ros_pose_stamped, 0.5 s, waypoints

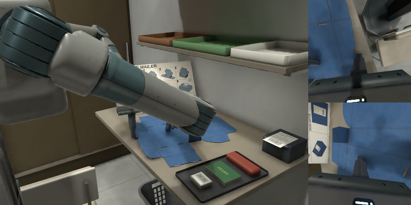R 611 201 16, 12 57 -81, -17 -79 -59, 0. L 435 237 22, -1 1 -100, -98 19 1, 0. Base. Camera 41 -753 581, 43 83 -35, 88 -48 -5
right_pose: {position: {x: 0.6110, y: 0.2011, z: 0.0165}, orientation: {x: -0.947, y: 0.098, z: -0.033, w: 0.306}}
right_gripper: {position: 0.0000}
left_pose: {position: {x: 0.4349, y: 0.2366, z: 0.0223}, orientation: {x: 0.635, y: -0.773, z: -0.005, w: 0.002}}
left_gripper: {position: 0.0000}
base: {forward: 0.0000, left: 0.0000, turn_left: 0.000}

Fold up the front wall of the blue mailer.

right_pose: {position: {x: 0.6101, y: 0.2004, z: 0.0060}, orientation: {x: -0.948, y: 0.099, z: -0.031, w: 0.299}}
left_pose: {position: {x: 0.4576, y: 0.2326, z: 0.0579}, orientation: {x: 0.635, y: -0.773, z: 0.009, w: 0.012}}
left_gripper: {position: 0.0003}
base: {forward: 0.0001, left: 0.0000, turn_left: 0.000}
